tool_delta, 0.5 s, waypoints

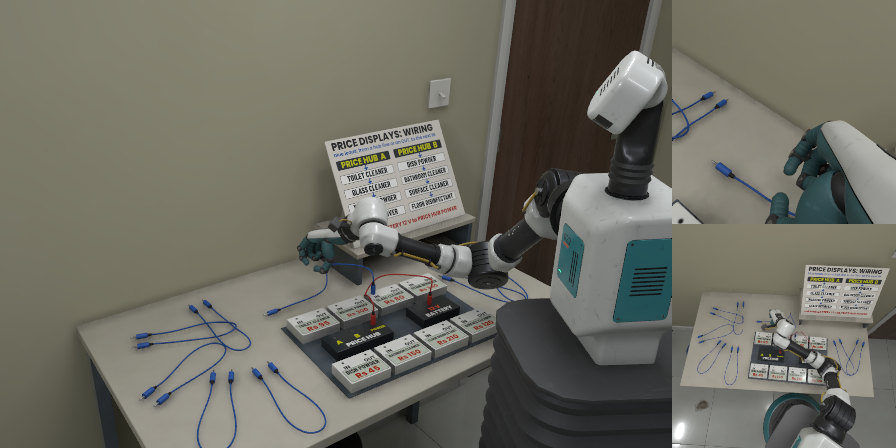R -49 779 1403, -30 95 -11, -72 -14 68, 10, tips 18 29 107, 17 65 108, 7 44 75, -10 40 66, -21 39 60. Base. Camera 899, 1 42 91, 100 -2 0

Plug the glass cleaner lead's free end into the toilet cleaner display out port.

R523541565506524526501t500500500i500500500m500500500r500500500l500500500 B500500500
